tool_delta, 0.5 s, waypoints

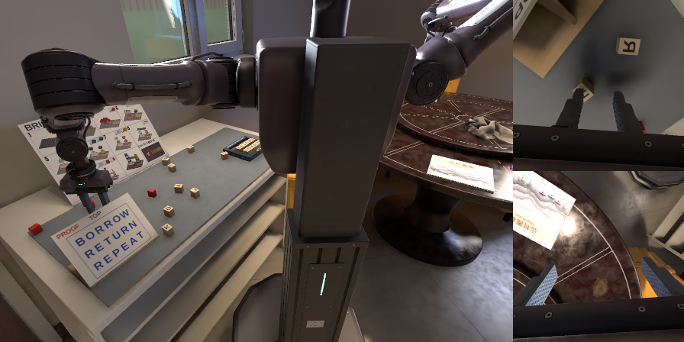R 602 303 966, 0 100 0, -100 0 -3, 110. L -473 511 606, 1 100 0, -100 1 -7, 38. Base. Camera 582, -1 53 85, 100 1 0

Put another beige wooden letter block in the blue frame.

R500500499500500500500 L568534511499500497500 B500500500
